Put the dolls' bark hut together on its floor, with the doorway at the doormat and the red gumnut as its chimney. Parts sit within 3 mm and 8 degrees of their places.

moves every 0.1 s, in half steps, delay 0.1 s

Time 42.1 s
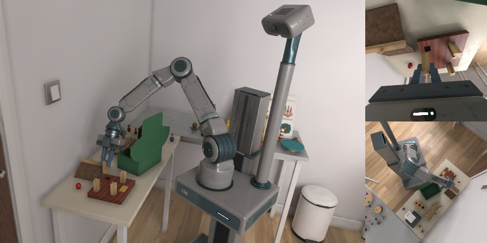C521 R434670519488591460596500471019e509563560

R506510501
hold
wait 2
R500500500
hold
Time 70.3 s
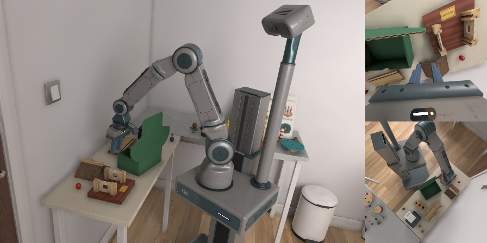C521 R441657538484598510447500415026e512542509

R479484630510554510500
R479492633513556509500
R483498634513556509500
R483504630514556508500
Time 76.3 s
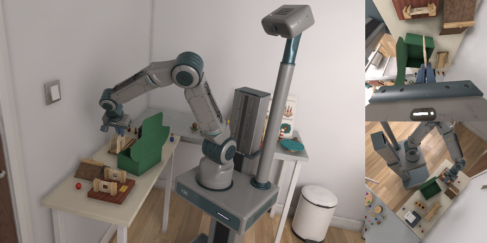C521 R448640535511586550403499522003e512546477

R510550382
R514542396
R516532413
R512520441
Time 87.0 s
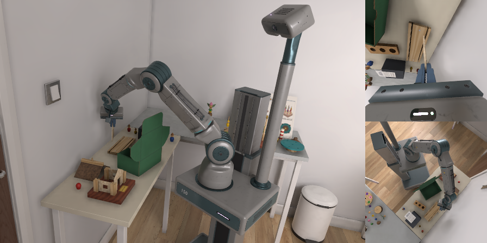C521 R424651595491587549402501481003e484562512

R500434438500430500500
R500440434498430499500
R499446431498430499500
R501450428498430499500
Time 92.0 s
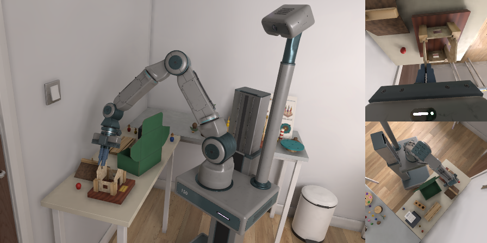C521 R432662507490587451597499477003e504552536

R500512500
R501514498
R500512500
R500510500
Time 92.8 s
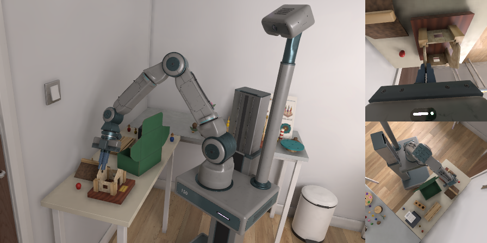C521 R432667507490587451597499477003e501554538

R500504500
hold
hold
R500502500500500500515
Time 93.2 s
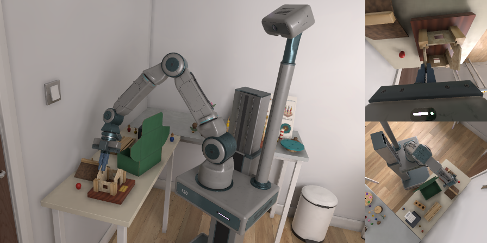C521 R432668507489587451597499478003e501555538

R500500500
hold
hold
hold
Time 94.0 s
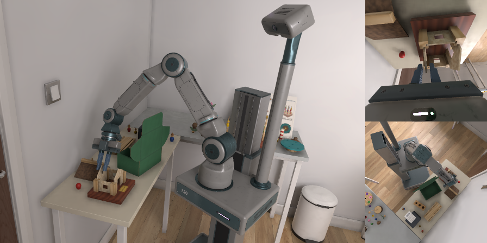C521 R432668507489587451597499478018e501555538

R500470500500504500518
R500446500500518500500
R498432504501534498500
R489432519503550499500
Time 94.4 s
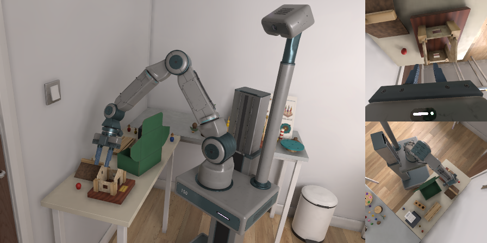C521 R432660507485587452595499470036e504552536

R479446534503562499500
R461470549501568498500
R451490555501568498500
R445504559501568498500
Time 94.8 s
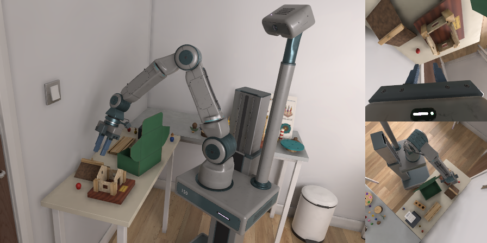C521 R426651515468588464573499432036e513544528

R447508560503568499500
R448514561503568499500
R454524559501568498500
R464540558501568498500
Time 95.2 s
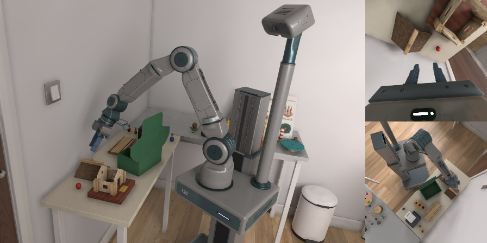C521 R416653527456588484533499406036e509545524

R475550553501568498500
R490556543501560498500
R500554532501550498500
R507542520501534498500
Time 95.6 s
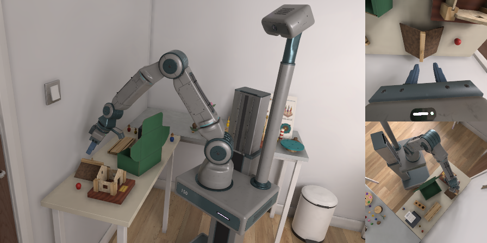C521 R411663537455589504489499401036e500549516

R506526510500520500500
R503510504502508501500
hold
hold
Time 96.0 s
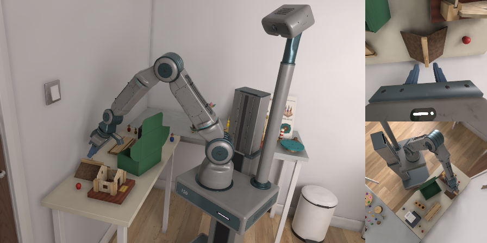C521 R412667539455589511476500403036e495552512

hold
hold
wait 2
R500510500
R500522500
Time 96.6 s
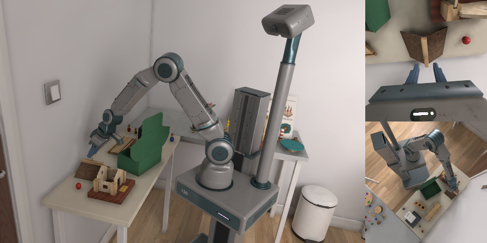C521 R412668539456589511477500403036e495552511

R500540500
R500546500
R500538500
R500522500
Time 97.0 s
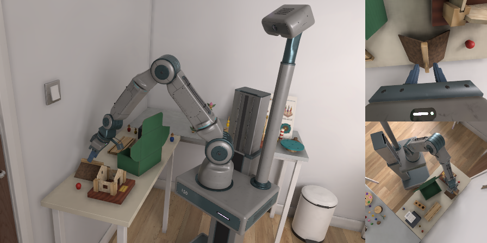C521 R412674539456589511477500403036e492555514

R501510498
hold
hold
R500500500500500500464
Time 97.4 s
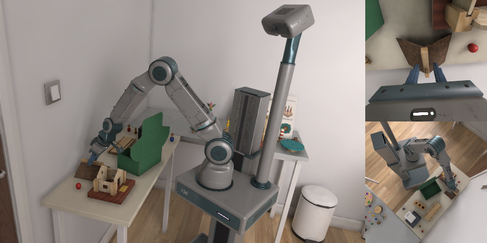C521 R412678539456589511477500403036e490556516

hold
hold
hold
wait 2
R499486497
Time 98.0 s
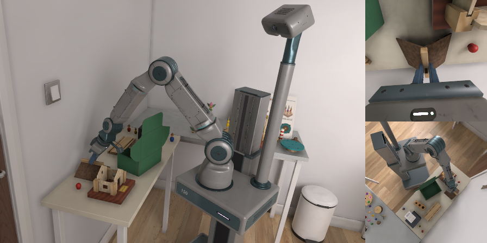C521 R412678539456589511477500403013e490556516

R498466492
R492436473
R485416453
R480398437
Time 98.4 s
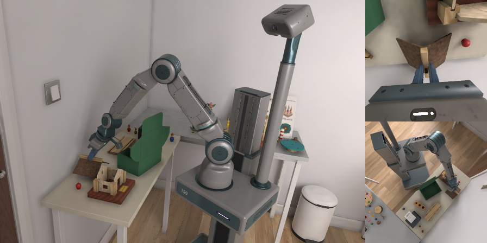C521 R411669536455589511477500403013e493553511

R487394429
R523412426500498500500
R564442426
R599480433
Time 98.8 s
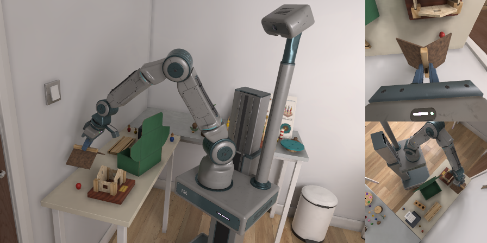C521 R412650521455589510478500403013e504546496

R613508441
R607526454
R593528464
R564522476
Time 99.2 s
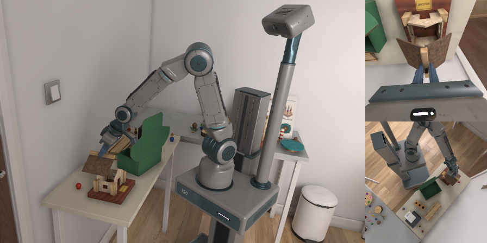C521 R434651510455589510478500403013e521539492

R538514485
R516508493
R504502497
hold
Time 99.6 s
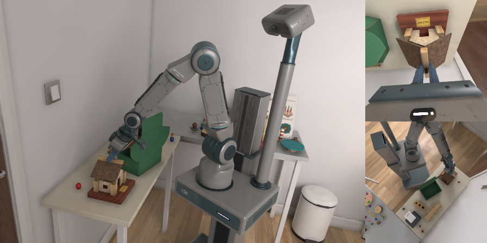C521 R441654507455589510477500403013e526537491

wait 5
R500502500
R500506500
R500510500
R500512500
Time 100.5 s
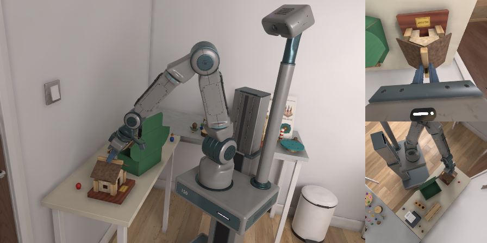C521 R441654507455589510478500403013e525537490

R500512500
R500512500
R500512500
R500512500
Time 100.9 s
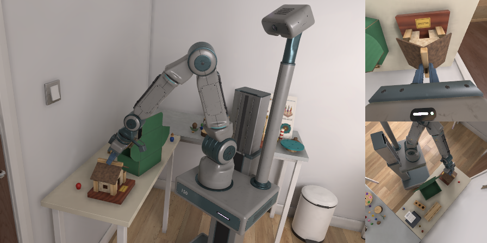C521 R441657507455589510478500403013e523538490

R500512500
R500512500
R500510500
R500506500
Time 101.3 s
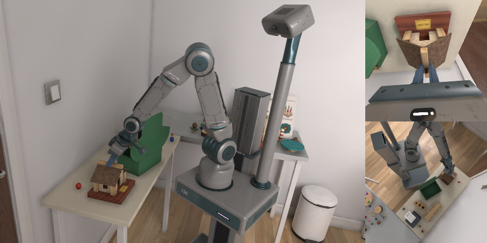C521 R441660507455589510478500403013e521539491

hold
hold
R500502500500500500515
hold
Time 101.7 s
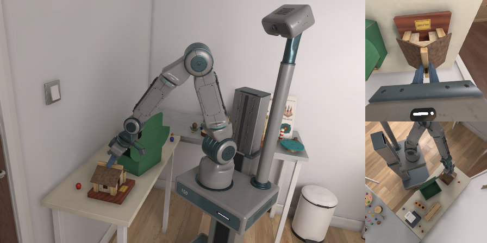C521 R440660507455589510478500403013e521539491

R500500500
hold
hold
hold
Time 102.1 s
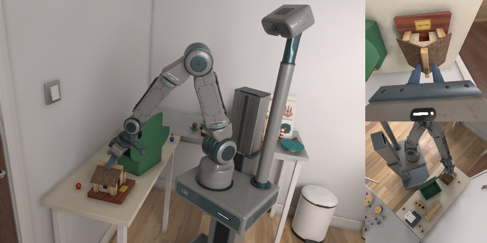C521 R441660507455589510478500403028e521539491

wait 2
R500486500
R500466500500498500518
R499438502500480500500
R494424506500460500500
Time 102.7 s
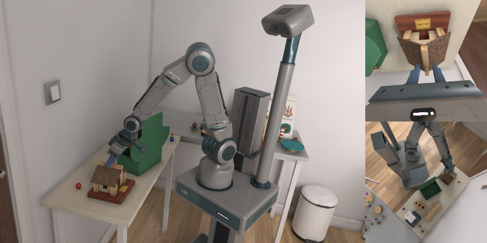C521 R440657507455589510478500402046e523538491

R480442516502454501500
R463470518501456503500
R452492517499458502500e463510525
R440498517499450502500
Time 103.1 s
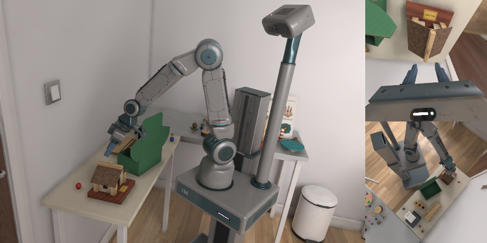C521 R437646509454589497507500400046e529535502

R426504510499438502500
R415514501499430502500
R414522494498428504500
R425538486498428504500
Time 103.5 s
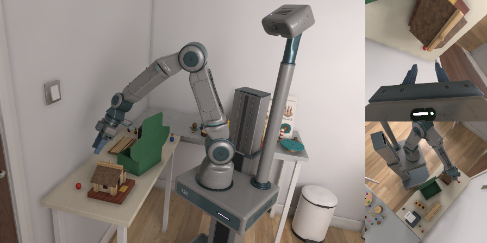C521 R422647511458588478546499411046e514540508

R434554482498428504500
R451574477499428502500
R468588475499430502500
R485596478499442502500
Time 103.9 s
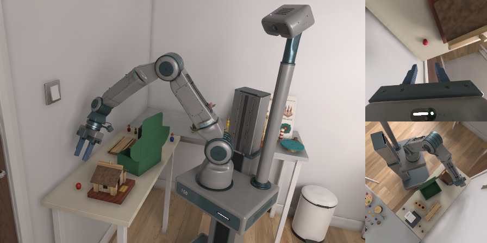C521 R409657508474587459584499445046e493554516

R496596482497460501500
R501576487499480502500
R502550492499492502500
R502522496
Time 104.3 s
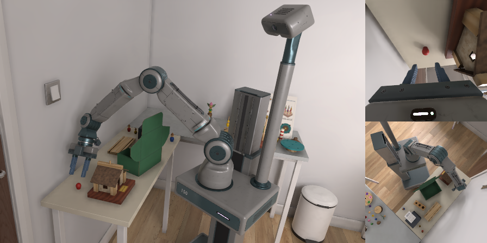C521 R407676504488587451596499473046e480568521

R503510499
hold
hold
hold
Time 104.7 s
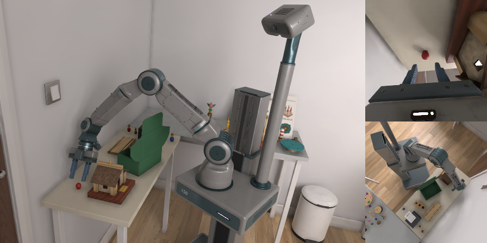C521 R407679503488586451597499474046e479570522

R500498500
hold
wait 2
R500510500
R500522500
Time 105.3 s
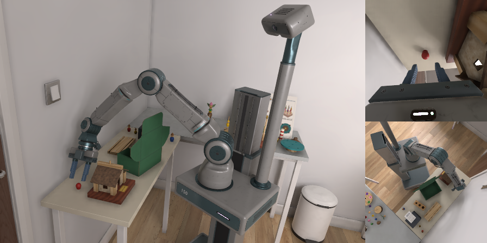C521 R407679503487586451597499474046e479569522

R498538499
R498546499
R500538500
R502524501
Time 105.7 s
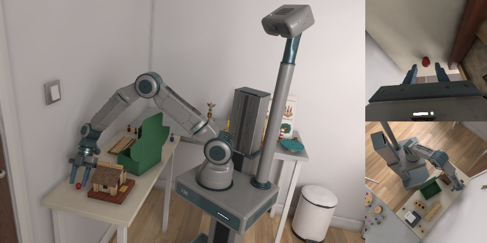C521 R407687503488586451597499474046e477573523

hold
hold
R500500500
R500500500501500498460
R500500500501500498460
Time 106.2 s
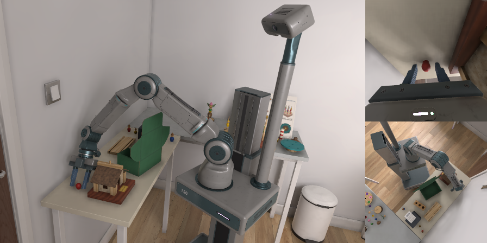C521 R407689503487586451597499474046e476575524

R500500500500500500466
hold
hold
hold
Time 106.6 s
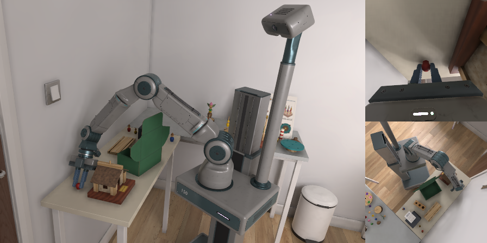C521 R407689503488586451597499474021e475575524

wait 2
R500488500
R500472500
R496442503
R491418504500504500500
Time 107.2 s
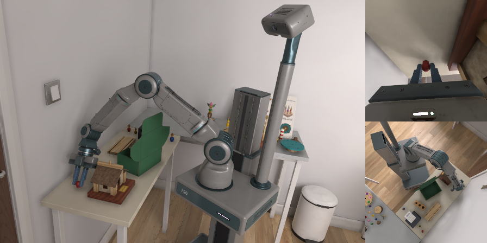C521 R407685504488586451597499474021e476574523

R487398507500526500500
R491392509501548498500
R500392509500562500500
R512400507500564500500
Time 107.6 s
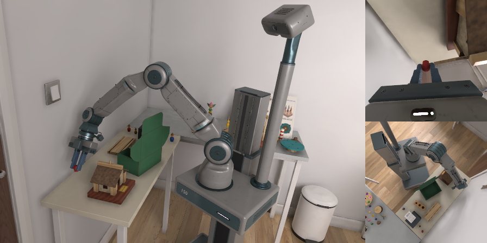C521 R405664505477587456588499453021e485562519

R534416505500564500500
R553432504500564500500
R571454500500566500500
R582472500501566498500
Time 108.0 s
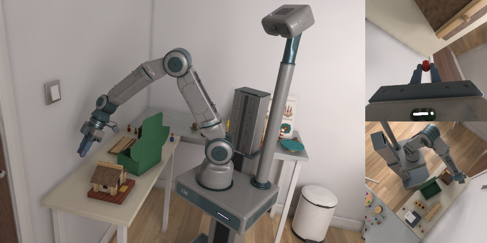C521 R413648506459586470558499418021e503546511

R591492500501564498500
R593504501500562500500
R585512503500554500500
R569514504500542500500
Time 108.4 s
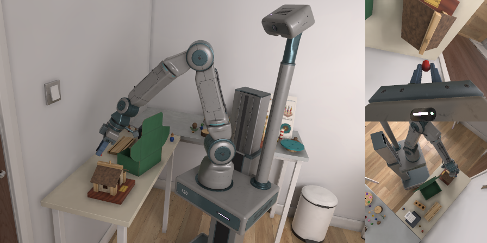C521 R431647506450586491516499401021e523537504

R546512503501528498500
R526508503501516498500
R511504501
hold
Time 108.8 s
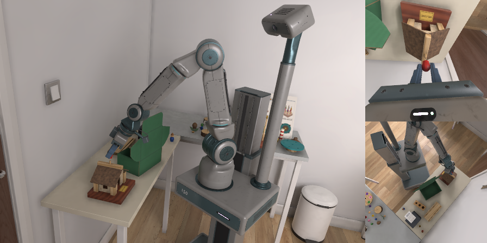C521 R440649507450586501499500400021e531535500

hold
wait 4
R500502500
R498504499
R498508499
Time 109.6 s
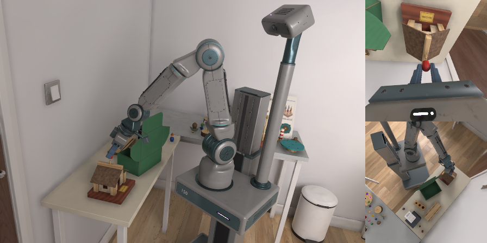C521 R440649507450587501499500400021e531535500

R498510499
R500512500
R500512500
R500512500
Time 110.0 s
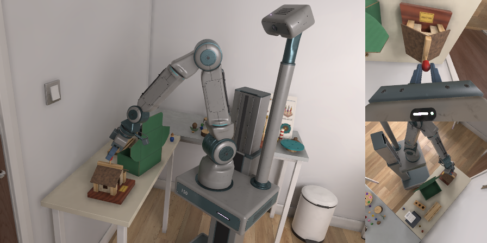C521 R440651506450587501499500400021e529535500

R500512500
R500512500
R500512500
R500512500
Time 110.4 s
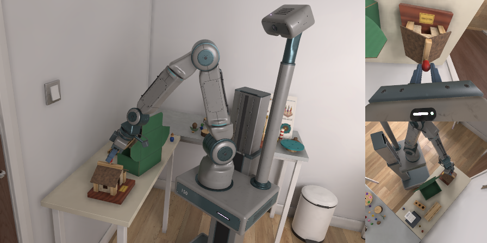C521 R440653506450587501499500400021e527536501

R500512500
R500508500
hold
hold
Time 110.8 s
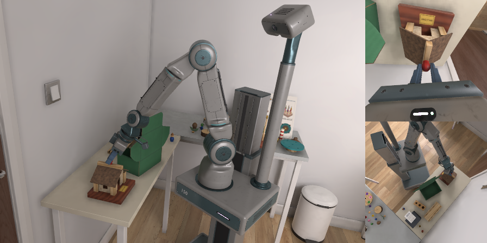C521 R440655506450587501499500400021e525537502

R500500500500500500517
hold
hold
hold
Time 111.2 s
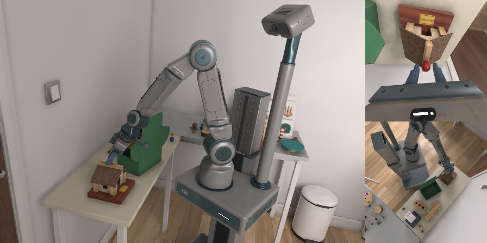C521 R440655506450587501499500400038e525537502

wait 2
R500490500
R503476499
R508452498
R517434498500500500540
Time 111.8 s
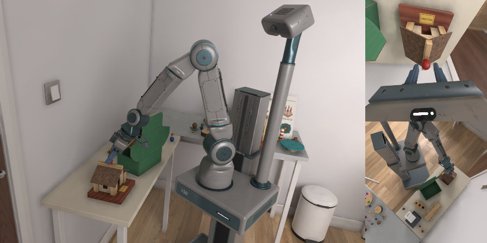C521 R440653506450587501499500400038e527536501

R530422499500500500540
R543422501500500500540
R545434502500500500532
R539448503
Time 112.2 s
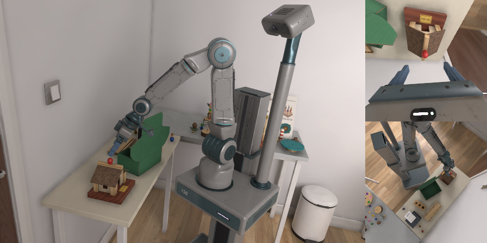C521 R446639506450587500499500400093e544533505

R527466501
R518480501
hold
hold
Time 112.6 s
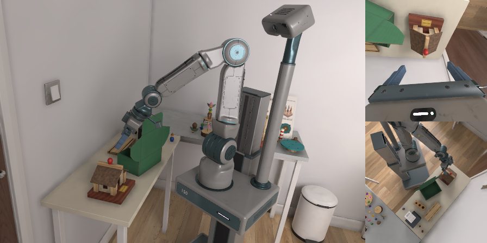C521 R452631506450586501499500400110e555533515

hold
hold
hold
hold
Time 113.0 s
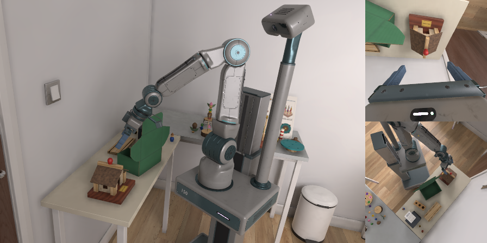C521 R452631506450587500499500400110e555533515

hold
hold
hold
hold
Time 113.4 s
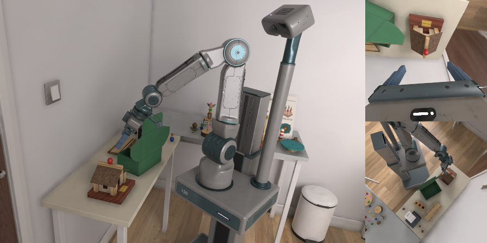C521 R452631506450587500499500400110e555533515

hold
hold
hold
hold
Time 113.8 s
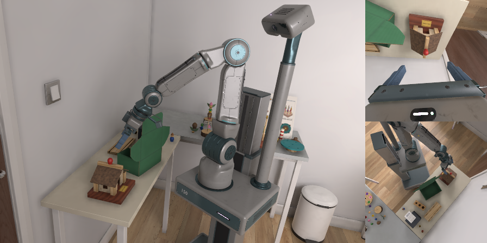C521 R452631506450587500499500400110e555533515

done
